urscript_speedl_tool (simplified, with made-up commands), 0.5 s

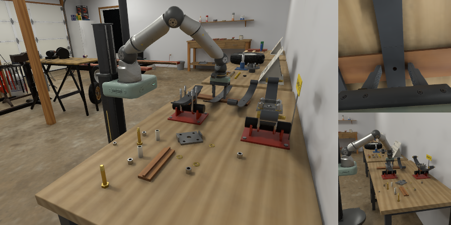R 296 390 1230, 0 100 0, -84 0 55, 59. Base. Camera 1216, -1 37 93, 100 3 0

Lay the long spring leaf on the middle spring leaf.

speedl(in_tool([0.000, 0.000, 0.000, 0.00, 0.00, 0.00]), a=5)
rq_move(174)
set_base([0.000, 0.000, 0.000])
